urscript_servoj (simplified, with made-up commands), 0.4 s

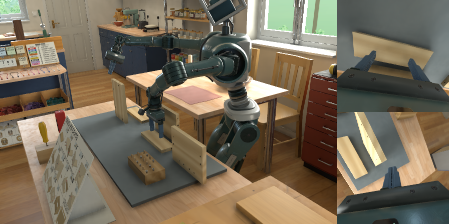R joints 93 27 -87 36 -64 74 -106, 691 -221 286, 28 50 -82, 85 26 45, 0. L joints 98 44 -125 113 -97 61 101, 394 197 72, 0 1 -100, 52 -85 0, 90. Torso joints 416. Base. Camera 256 1607 737, 5 -93 -37, -100 -3 -5
right: servoj([1.6314, 0.4756, -1.5148, 0.6362, -1.1211, 1.2865, -1.8569])
right: rq_move(255)
left: servoj([1.7055, 0.7666, -2.1863, 1.9766, -1.6997, 1.0587, 1.7619])
left: rq_move(47)
set_torso([0.416])
set_base([0.000, 0.000, 0.0000])

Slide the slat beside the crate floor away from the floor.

right: rq_move(243)
left: servoj([1.6634, 0.7482, -2.1944, 1.9494, -1.7326, 1.0316, 1.7707])
set_base([0.000, 0.000, -0.0001])
